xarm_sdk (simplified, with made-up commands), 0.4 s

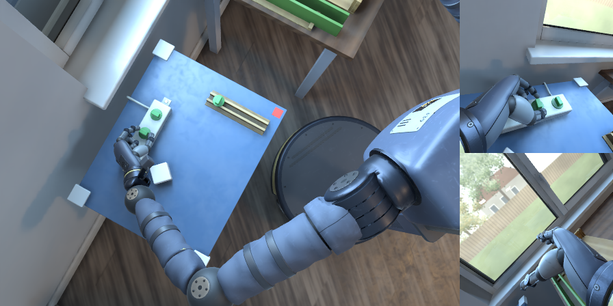R 526 -138 328, 45 89 -10, 89 -44 13, 96, tips 15 -12 123, 21 106 124, 4 106 125, -13 107 122, -28 104 102. L 504 491 59, 30 -65 -70, -91 -42 0, 16, tips 18 -25 124, 17 -67 126, 7 -45 62, -10 -43 56, -22 -41 51. Base. Camera 228 411 1210, 8 -7 -99, -60 -80 1
right.set_servo_cartesian([525.9, -138.3, 328.1, 129.6, -80.6, 113.9])
right.set_gripper_position(850)
right.move_thumb(14.9, -12.0, 123.1)
right.move_index(21.1, 105.6, 124.2)
right.move_middle(3.9, 106.3, 125.3)
right.move_ring(-12.5, 106.7, 121.6)
right.move_little(-28.2, 104.4, 102.2)
left.set_servo_cartesian([503.6, 490.9, 58.8, -179.6, -45.8, -65.5])
left.set_gripper_position(145)
left.move_thumb(18.4, -25.0, 124.4)
left.move_index(16.8, -67.5, 126.0)
left.move_middle(6.8, -45.3, 62.5)
left.move_ring(-10.0, -42.7, 55.8)
left.move_little(-21.7, -41.4, 50.9)
base.move(0.0, 0.0, 0.0)

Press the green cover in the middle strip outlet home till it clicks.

right.set_servo_cartesian([525.9, -138.4, 327.9, 129.6, -80.6, 113.8])
left.set_servo_cartesian([503.5, 491.2, 58.9, -179.7, -45.7, -65.5])
left.set_gripper_position(181)
left.move_thumb(15.0, -21.5, 124.4)
left.move_index(14.8, -72.4, 125.3)
left.move_middle(6.2, -43.7, 73.3)
left.move_ring(-9.9, -40.9, 62.8)
left.move_little(-21.4, -39.7, 57.3)
